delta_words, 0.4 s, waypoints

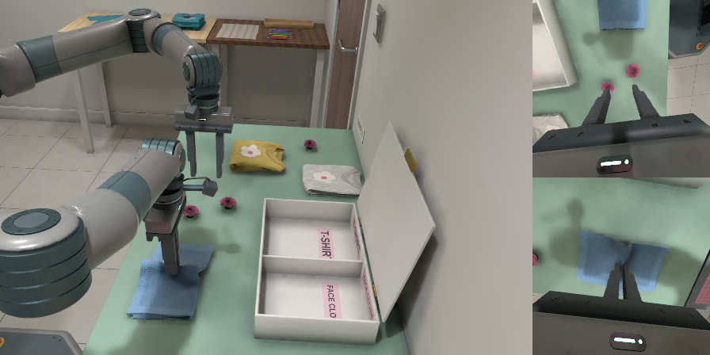R -170 677 712, 0 100 0, -7 0 -100, 8. L -125 601 966, 0 100 0, -100 0 4, 52. Base. Camera 723, 2 54 84, 100 -4 0

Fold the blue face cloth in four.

R right 1 up 15 tipleft 1 close 3 L right 0 B500500500
